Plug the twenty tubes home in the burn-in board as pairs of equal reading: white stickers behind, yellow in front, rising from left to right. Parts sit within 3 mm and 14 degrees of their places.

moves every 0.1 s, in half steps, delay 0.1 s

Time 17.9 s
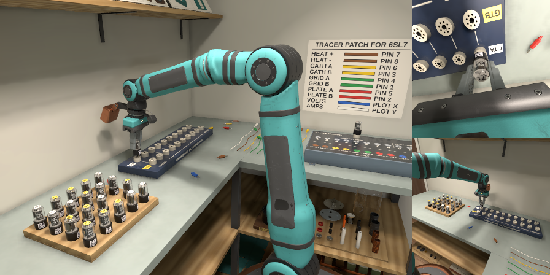C519 R427604530487599506463501407028

hold
hold
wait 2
R502506496
R499506493
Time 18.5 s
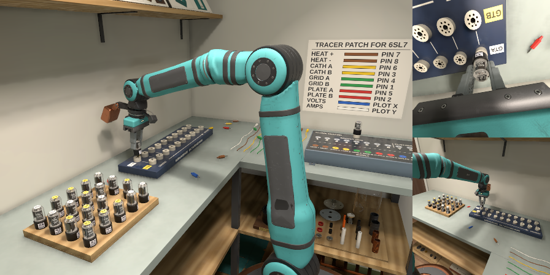C519 R428604530487599505463500407028

R499506490
R498506491
hold
hold
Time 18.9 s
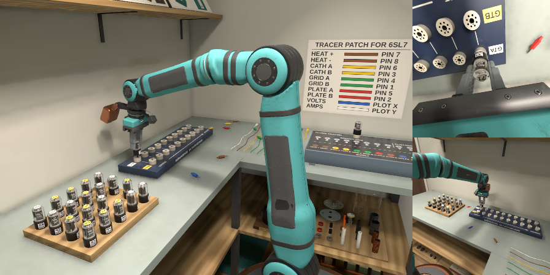C519 R428604529487599507463502407028

hold
hold
R502504496
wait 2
R502504499
hold
R502502496
hold
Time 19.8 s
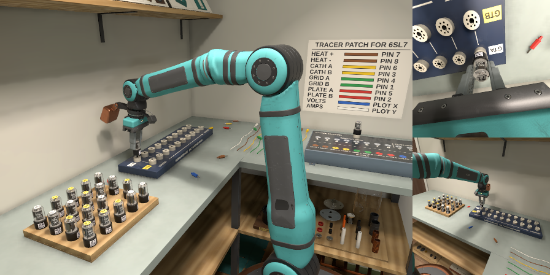C519 R428604529487599506463501407028

R502502496
R502504496
R502504493
R500502494
R499502496
